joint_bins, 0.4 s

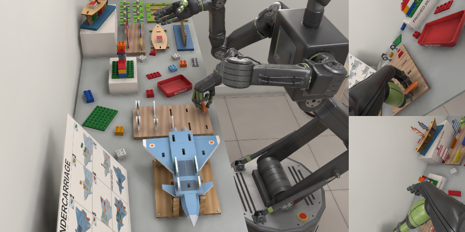R joints 38 26 5 135 31 -91 124, 507 -233 344, 73 68 2, 63 -66 -40, 96, tips 15 -12 123, 21 106 124, 4 106 125, -13 107 122, -28 104 102. L joints 100 3 -112 115 -121 91 -73, 392 -15 45, 3 26 -96, -100 8 -1, 17, tips 15 -31 125, 24 -63 126, 7 -62 126, -10 -41 66, -21 -39 60. Torso joints 327. Base. Camera 743 1230 1081, -14 -75 -65, -99 17 2

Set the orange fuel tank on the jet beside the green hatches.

128 128 128 128 128 128 128 255 128 128 128 128 128 128 128 128 128 128 128 128 128 128 128 129 128 129 128 129 128 127 0 129 123 126 128 129 128 127 130 127 128 128 127 128 128 128 128 128 128 128
